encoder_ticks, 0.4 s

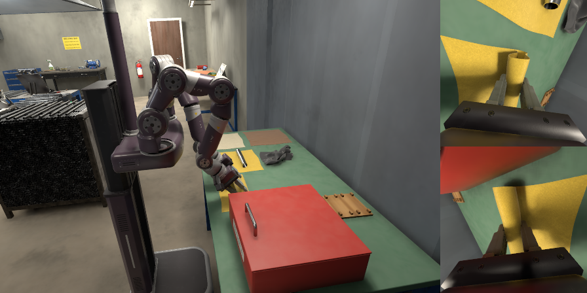R joints 0 32 61 110 0 -64 -90, 371 -192 36, 65 -1 -76, -76 1 -65, 31. L joints -57 18 87 57 -103 34 64, 373 -73 35, 65 -1 -76, 76 -1 65, 31. Torso joints 805. Base. Camera 182 -1056 631, 12 91 -40, 99 -14 -4
2051,2413,2747,3297,2053,1325,1027,31,1399,2255,3039,2702,874,2429,2780,31,805,0,0,2048

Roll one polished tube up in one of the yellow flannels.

2049,2415,2764,3285,2057,1320,1029,21,1394,2272,3020,2723,860,2431,2803,0,806,0,0,2048
